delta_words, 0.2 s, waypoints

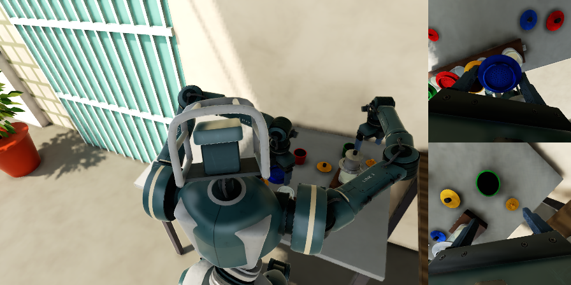R 541 847 820, 0 100 1, 94 0 33, 97. L 134 759 635, 0 100 0, 50 0 -86, 87. Base. Camera 964, -9 67 74, 99 13 0

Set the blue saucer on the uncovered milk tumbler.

R right 33 down 36 near 1 tipaway 1 ccw 1 L right 20 down 34 near 19 ccw 4 close 7 B500500500
